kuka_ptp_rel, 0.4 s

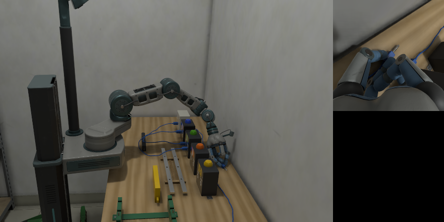R joints -46 45 68 65 45 31 147, 674 -91 19, 9 -61 -79, -100 -8 -5, 10, tips 0 -16 158, -23 0 99, 0 13 158, 10 0 138. Torso joints 585. Base. Camera 7 -1229 770, 28 90 -34, 96 -28 4

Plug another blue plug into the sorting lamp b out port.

PTP_REL {A1 -0.96, A2 0.61, A3 -3.34, A4 1.53, A5 0.68, A6 1.15, A7 -1.55}
GRIP(0.0)
